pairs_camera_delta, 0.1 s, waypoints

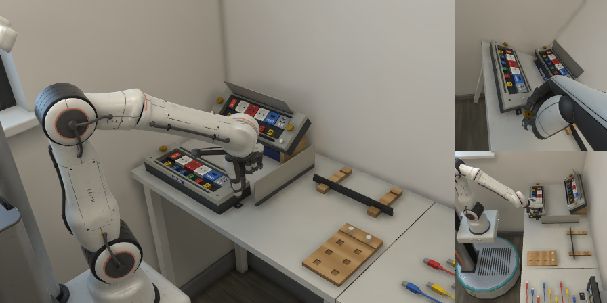R 30 104 1427, 8 84 54, 1 -54 84, 16, tips 22 48 176, 33 86 177, 8 83 177, -14 58 82, -30 59 74. Base. Camera 929, -8 -85 -52

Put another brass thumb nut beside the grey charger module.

position x=-13 y=-26 z=+32 rotation rx=+0.9 ry=+0.2 rz=+0.5 grip=-14 thumb thumb_x=+2 thumb_y=+21 thumb_z=-7 index index_x=-2 index_y=-10 index_z=-3 middle middle_x=+0 middle_y=-10 middle_z=-4 ring ring_x=+0 ring_y=+0 ring_z=+0 little little_x=+0 little_y=+1 little_z=-2 | base forward=+0 left=+0 turn_left=+0.0
